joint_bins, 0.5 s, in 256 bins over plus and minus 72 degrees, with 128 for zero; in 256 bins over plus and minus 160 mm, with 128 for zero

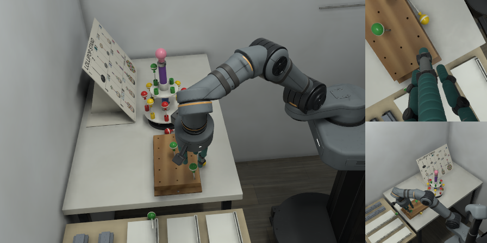R joints -14 -26 38 65 -50 107 81, 558 228 130, 4 -34 -94, -95 -29 7, 36. Torso joints 647. Base. Camera 522 1007 906, 6 -77 -63, -100 -4 -4

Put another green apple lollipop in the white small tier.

123 133 133 120 123 136 124 72 128 128 128 128
